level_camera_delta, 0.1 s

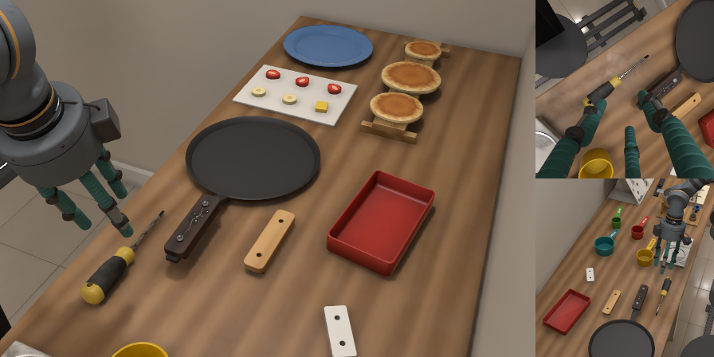R -203 505 517, 15 95 27, 24 -30 92, 55. Camera 647, 1 65 76, 100 -1 0

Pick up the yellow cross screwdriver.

R488503505507512505500
